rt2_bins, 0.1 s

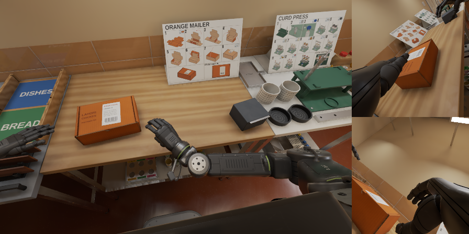R 424 21 127, 66 49 -57, 46 34 82, 47, tips 12 9 104, 18 69 105, 3 69 105, -10 69 102, -24 70 91. L 428 415 112, 15 -29 -95, -66 69 -31, 25, tips 47 -88 62, 23 -121 81, 4 -129 86, -15 -122 81, -33 -103 71. Base. Head -10 54. Camera 125 -11 623, 58 -10 -81, -17 -98 0

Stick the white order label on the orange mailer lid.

1 128 128 128 128 128 128 105 128 128 128 128 128 128 128 128 128 128 128 128 128 128 128 128 128 128 128 128 128 178 128 128 128 128 128 128 128 128 128 128 128 128 128 128 128 128 128 128 128 128
